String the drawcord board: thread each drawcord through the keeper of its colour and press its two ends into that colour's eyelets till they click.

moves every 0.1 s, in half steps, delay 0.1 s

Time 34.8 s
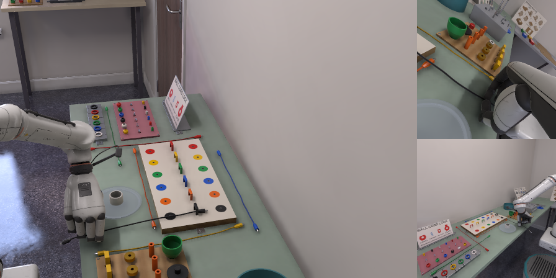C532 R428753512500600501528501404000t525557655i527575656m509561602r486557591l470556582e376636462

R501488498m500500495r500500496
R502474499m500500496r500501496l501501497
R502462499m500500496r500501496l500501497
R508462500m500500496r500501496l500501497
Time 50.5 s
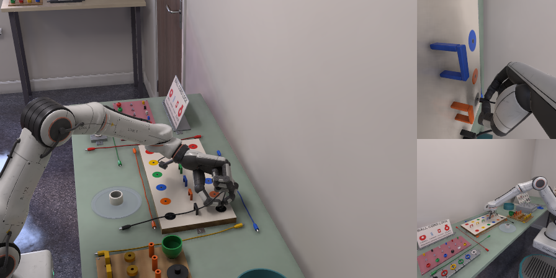C532 R521741537536558426591495540000t524552654i526579657m509564589r485561579l468560572e409651500

hold
hold
R496502499t504520490i504480488r500500501l501499501
R494502500t505524487i505476485
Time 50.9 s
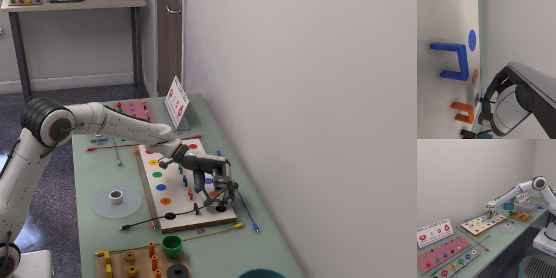C532 R520741537536558426592495540000t524553654i526579656m509564589r486561579l468560572e409651500

R493504502t505526486
R493508502i505476485r500500499
R494512500
R494516498
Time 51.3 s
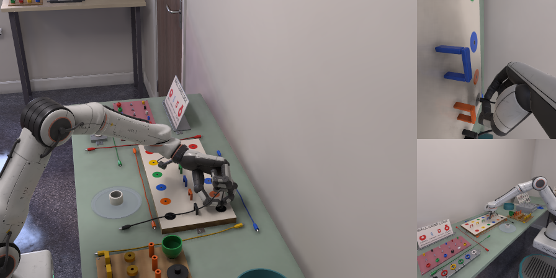C532 R520742538536558426591494540000t524553654i526579656m509564589r486561580l469559573e409652500

R492518498500500500500
R493520496
R494524494
R494522494t505524486i505475484
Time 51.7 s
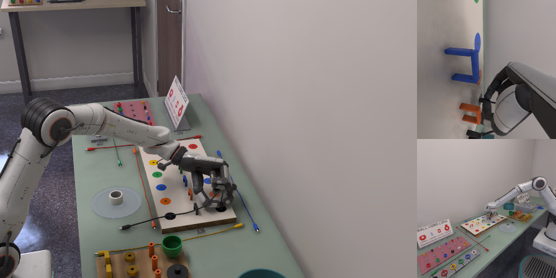C532 R519744538536558427591494540000t522554654i526579656m509564589r486561580l469559573e409652501

R491520495
R490520497
hold
hold
hold
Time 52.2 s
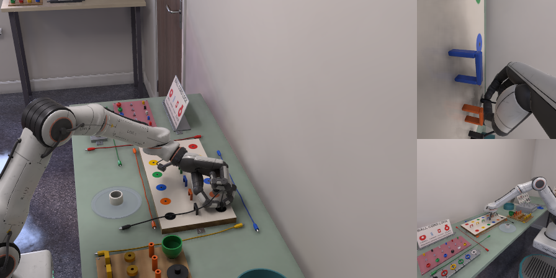C532 R519744538536558427591493540000t521554653i526579657m509564589r486561580l469559573e409652501

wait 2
R495506496499500502500t504513494i503486493
R499498498500500500500t501500500i500499500
R499496498t500499500i500501500
Rt499499500i499502500
Rt500499499i500502499
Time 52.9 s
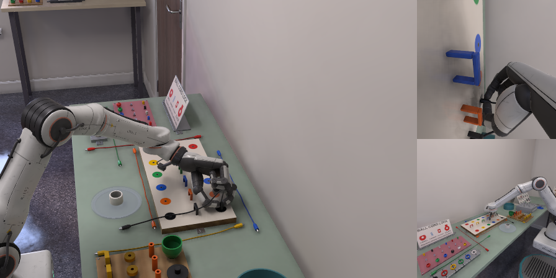C532 R519744538536558427591493540000t521552654i526582657m509564589r486561580l469559573e409652501

Rt500498499i500502499
Rt501491500i498509500m500499506r500500504l501498503
Rt502492501m500499508r500499506l501496505
Rt503495501i499505500m500500508r500495507l501498507
Rm500500508r500498507
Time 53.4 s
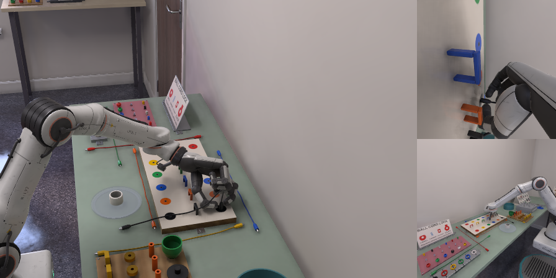C532 R519744538536558427591493540010t522545654i525589657m509563595r486560583l469557576e409652501

R498496499m500499507r500501505l501500502
R496488505m500500503r500501505l500500502
R492478512m500500503l500500502
R485466514504496501500l500500502
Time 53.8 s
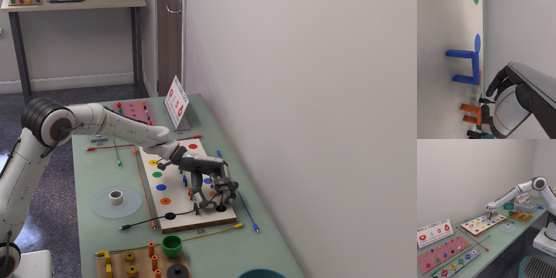C532 R519742539536558427591493540012t524544654i525590657m509562603r486558592l469556581e408652501

R479454513508490502500r500499501l501500503
R472444502517480507500r500499501
R464440489523472513500
R464446481523470515500
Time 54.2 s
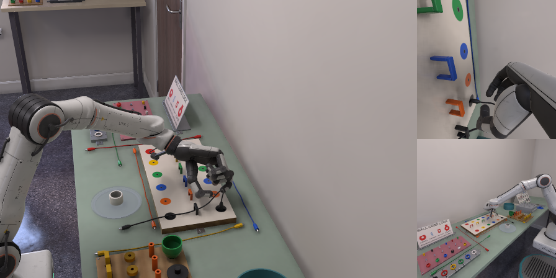C532 R514732542542565436587493550011t524544654i525590657m509562605r486557594l470556584e399642488

R469462480521472515500
R470472480519476514500
R470472480519476514500
R474476484517478514500
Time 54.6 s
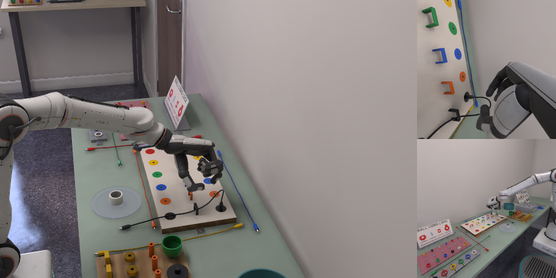C532 R507725539546577456575493566011t524544654i525590657m509562605r486557594l470556584e387636472

R477486485513482512500
R479492485510484514500
R479494485510484514500
R479494485509484511500
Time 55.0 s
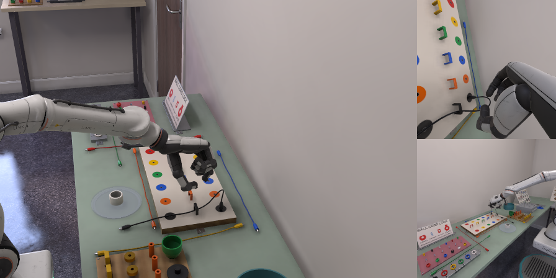C532 R502722537544584470565493576011t524544654i525590657m509562605r486557594l470556584e380634465

R479494485509486511500
R479494485509486511500
R481498488507488511500
R485500489507488511500
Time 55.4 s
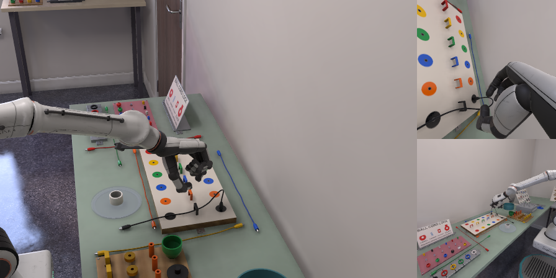C532 R498722535541589480556492582011t524544654i525590657m509562605r486557594l470556584e375634461

R485500489505488510500
R483500488505488510500
R482500490505488510500
R482498490505488510500
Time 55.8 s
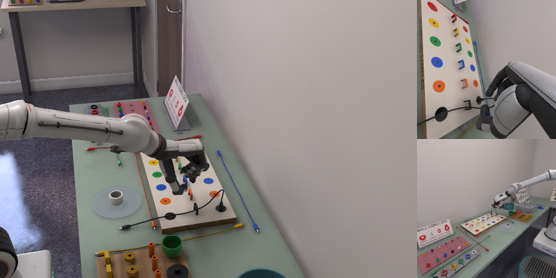C532 R494722534537592486550492586011t524544654i525590657m509562605r486557594l470556584e374634459

R484498491505488510500
R479500487506486514500
R474500484507480519500
R469500480509476519500
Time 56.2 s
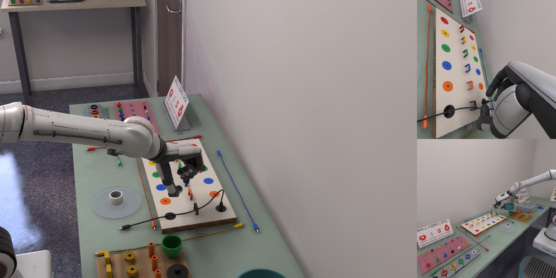C532 R489722532529595495540493591011t524544654i525590657m509562605r486557594l470556584e372634459

R468500482508476521500
R468500482506476521500
R468502482504476522500
R468502482504476522500
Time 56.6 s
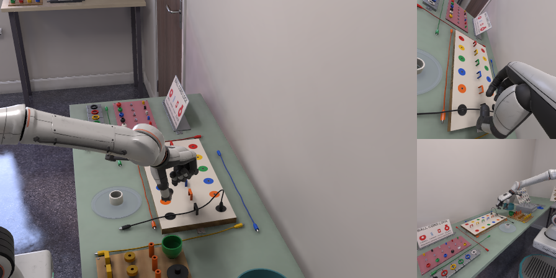C532 R482722529518598504525492596011t524544654i525590657m509562605r486557594l470556584e374634460

R466504481501476523500
R461514478500470527500
R451534475500464534500
R452558473501462536500
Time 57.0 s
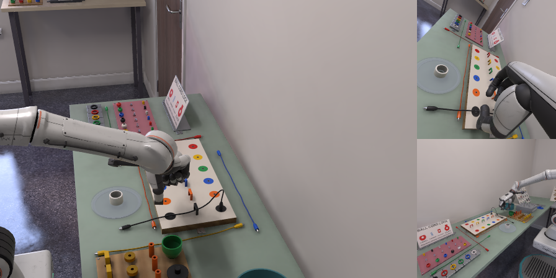C532 R473723526501600508506492599011t524544654i525590657m509562605r486557594l470556584e380634462

R453584475500464535500
R462586480499470529500
R471572485497478522500
R482544490498486514500
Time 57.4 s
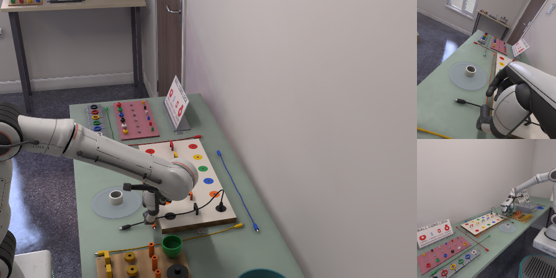C532 R463739521477597507482489598011t524544654i525590657m509562605r486557594l470556584e398637465

R491518495
R497502497
hold
hold
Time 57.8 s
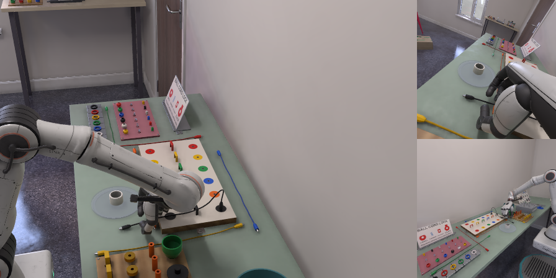C532 R460745520470595504477489597011t524544654i525590657m509562605r486557594l470556584e403639466

hold
R488504498
R475508499499498502500
R463514499499496502500
R458516502499496502500
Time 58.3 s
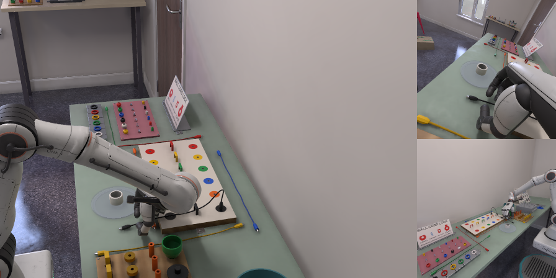C532 R456747519470595503475489596011t524544654i525590657m509562605r486557594l470556584e402639466

R464520501499496504500
R477520501
R489518501
R496512501
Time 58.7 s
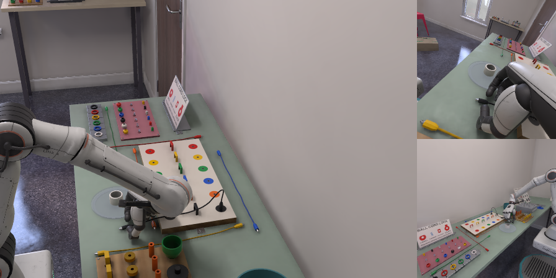C532 R450751520468595502474489596011t524544654i525590657m509562605r486557594l470556584e401638467

R498506499
hold
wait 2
Rt500505500i500495500
hold
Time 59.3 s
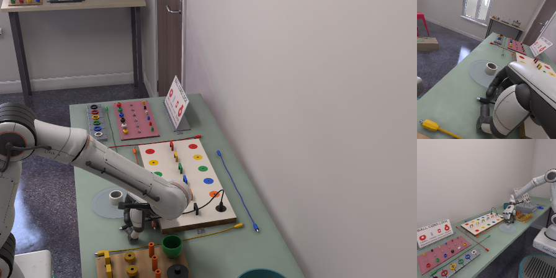C532 R450752520468595502474489596011t524544654i525590657m509562605r486557594l470556584e401638467

Ri500495500
Rt500502500i500495500
Rt500502500i500495500
Rt501503500i501495500
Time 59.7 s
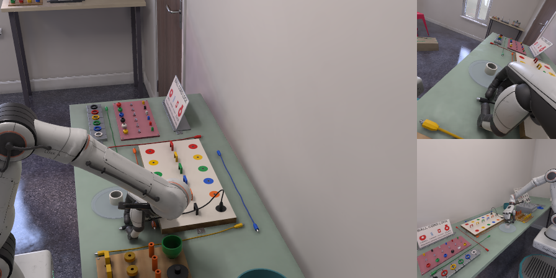C532 R450752520468595502474489596003t524549655i525583657m509562605r486557594l470556584e401638467

Rt500503500i501494500
Rt500504500i501494500
Rt500501499i500498498
Rt501507496i501493495m500500497r500500497l500500498
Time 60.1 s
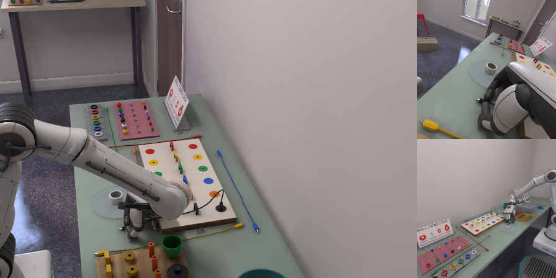C532 R450752520468595502474489596000t524551655i526579658m509562605r486557594l470556584e401638467

Rt502512493i502489492m500499495r500500496l501500496
Rt502514493i503487493m500500495r500500496l501501496
R501494498t502514493i503487493m500500495r500500496l501501496
R501486498m500500496r500500496l501501497
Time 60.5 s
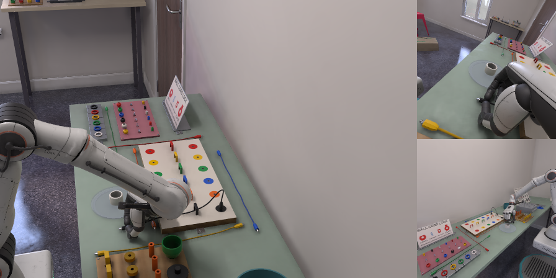C532 R450752520468595502474489596000t525552654i527578656m509562600r486557589l470556580e401638467

R500478500501502498500m500500496r500501496l500501497
R499470502499506496500m500500496r500501496l500501497
R505468506500516492500t502513494i500489494m500500496r499501496l500501497
R510474514501532484500t502511495i500490495m500500496r499501496l500501497
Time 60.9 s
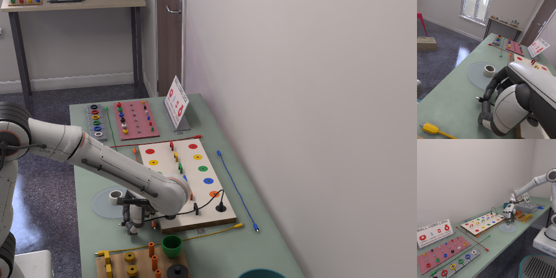C532 R450747521470595503477490597000t525552654i528578656m509562594r486558584l470558576e395637465

R513478519499544477500t501507497i500494497m500501496r499501496l500501497
R514480521498548472500t501508497i501493497r500502497
R516480524494550471500t501509496i501492496m500502498
R516482524492554470500t502511495i502490495r500502499
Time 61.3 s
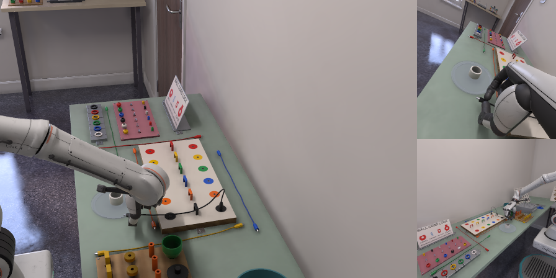C532 R454743525486599508504492600000t524552654i526578656m509563590r486559580l469559573e380634462

R514484521492548472500t502512494i502489494r499502499
R510486514494536479500t502514493i502487493
R509488511493528483500
R509490511493526483500i503487493
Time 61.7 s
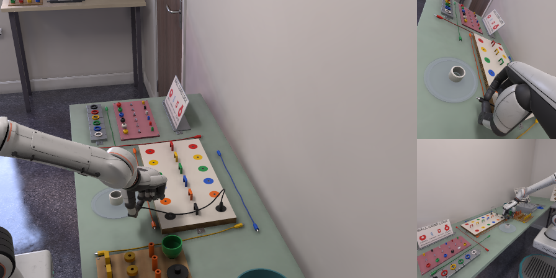C532 R459740529506600502539495592000t524552654i526578657m509564589r485561579l469559572e361635453

R507492511494522486500
R506494508495516488500
R506496506494512492500
R505496504494510492500
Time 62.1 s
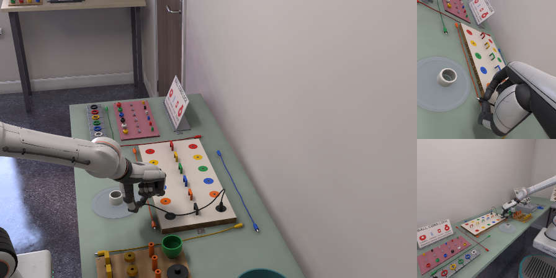C532 R461738531514599497551495586000t525552654i528578657m509564589r485561579l469559572e359636450

R505496504494510492500
R506496502496512493500
R505498504496512493500
R505498504494510494500
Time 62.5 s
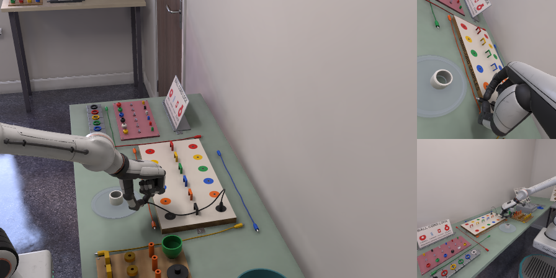C532 R462738531519598492558496581000t525552654i528578657m509564589r485561579l469559572e360636448

R508498502492512491500
R510496503492514491500
R510496503493514489500t503513493i501488493
R510496501491512489500t503514493i501487493
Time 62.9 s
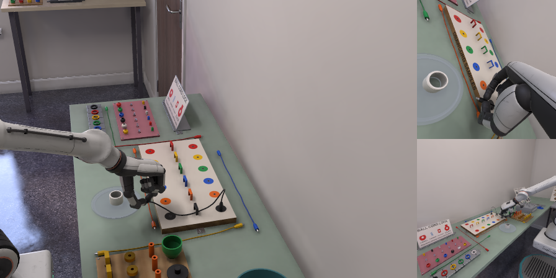C532 R464737532523596484567496575000t525552654i528578657m509564589r485561579l469559572e363636448

R510498501490512491500
R510498501490514491500
R515500500485518487500
R523500499477524480500
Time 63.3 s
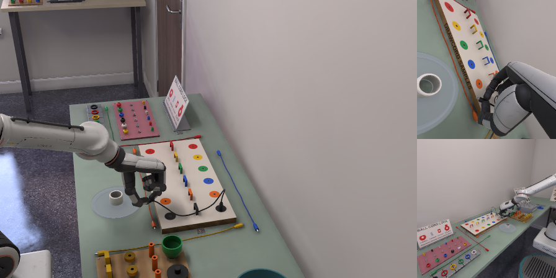C532 R467737532528592474574497567000t525552654i528577657m509564589r485561579l469559572e368635452

R530502497470528476500
R537504495465530472500
R540506493458532473500
R540508493456532474500
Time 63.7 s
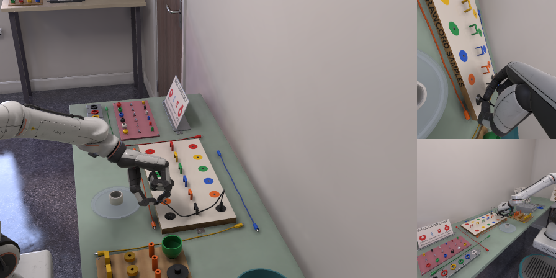C532 R473737530534580451585496553000t525552654i528577657m509564589r485561579l469559572e377634463

R536510492458528479500
R523514494472518487500
R507514496487508494500
R500508494
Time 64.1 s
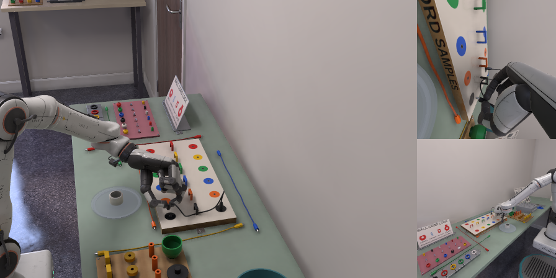C532 R480738528532559426593495536000t525552654i528577657m509564589r485561579l469559572e389639486

hold
hold
hold
hold
R499502496
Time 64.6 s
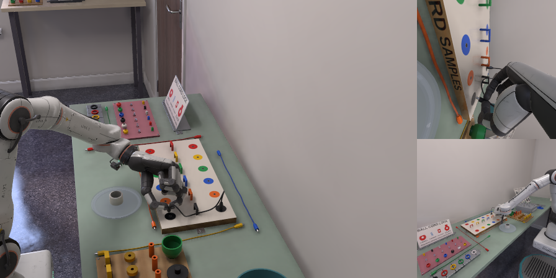C532 R480739528532557424594494535000t525552654i528577657m509564589r485561579l469559572e390640487

R500504494
R500506494
R500506492t504515493
R502504492t503511495i500491495
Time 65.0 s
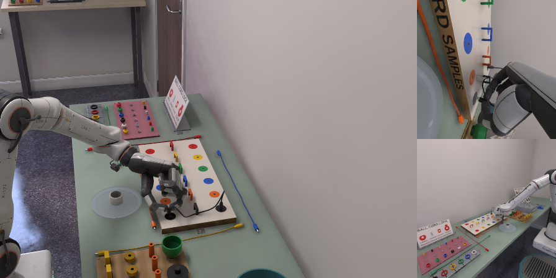C532 R481740527532557424594494535000t525552654i528577657m509564589r485561579l469559572e390640488

R502502492t502507497i499495497l500500499
R504502495
R504500495
R504500493l501500500
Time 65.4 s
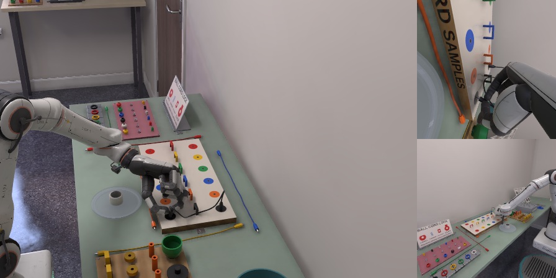C532 R481741526532557424594494535000t526552655i526578657m509564589r485561579l468559572e390640487

R504502493
hold
R501502498
R498502501t502508496i501494497
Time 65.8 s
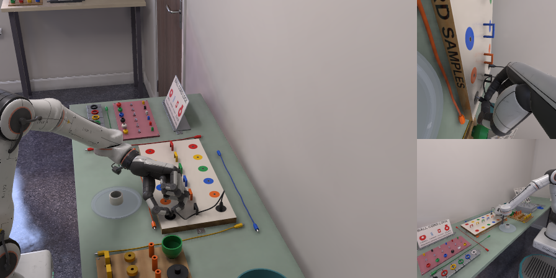C532 R482741525532557424594494535000t525552655i526578657m509564589r485561579l469559572e390640487

R495502503t502510495i501492496
R495502503t503511494i502491495
Rt503513494i502490495
Rt503514493i502488494
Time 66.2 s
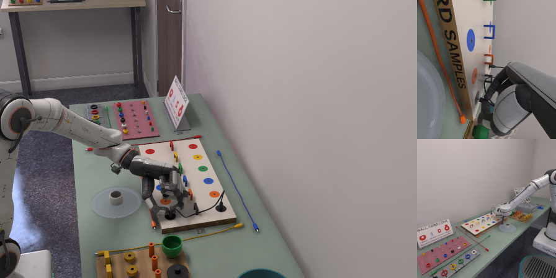C532 R481741526532557425594494535000t525552654i526578657m509564589r485561579l469559572e390640488

R498500499t503515492i502487493
hold
hold
R498502501t503518490i503485491l501500501
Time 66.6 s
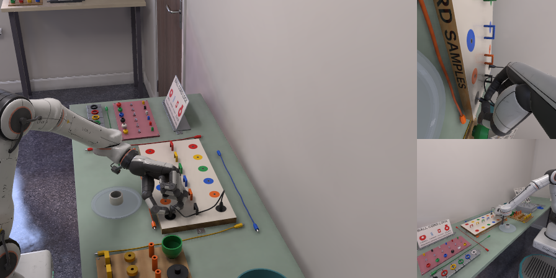C532 R481741526532557424594494535000t525552654i526578657m509564589r485561579l469559572e390640488

R498502506t505525486i505478486m500499501r500500501
R498502508t505526485i505477485
R497504510t505527484i505475484
R496508507r500500499
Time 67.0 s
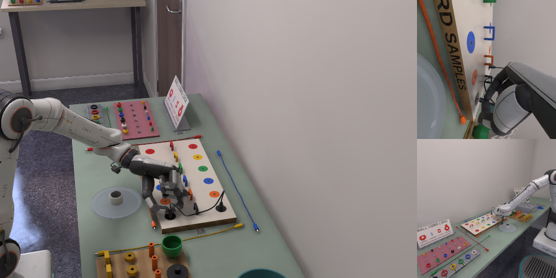C532 R481741527532557424594494535000t524553655i526578657m509563589r485561580l469559573e390640488

R494510505
R493516502
R494520500
R494520498
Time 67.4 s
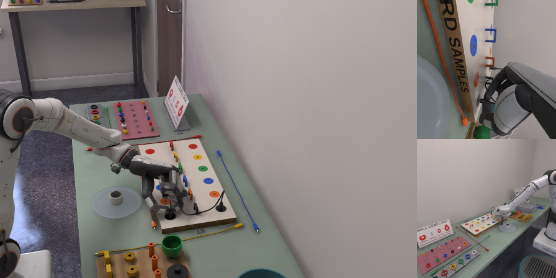C532 R481743528532557425594494535000t522554654i526579658m509563590r486561580l469559572e391641490

R495522496499500502500t506525485i505473481m500501499
R494520498
R492516500
hold
